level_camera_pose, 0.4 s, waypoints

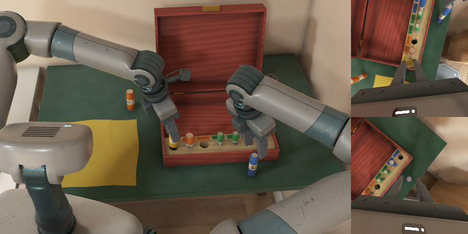R 209 930 847, 22 96 15, 57 0 -82, 45. L -10 953 921, 23 97 11, 42 0 -91, 26. Base. Camera 1044, 0 70 72, 100 0 0
R552733462522596515557500418045 L498738480523597511542500409026 B500500500

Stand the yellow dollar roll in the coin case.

L498740480523597511542500409000
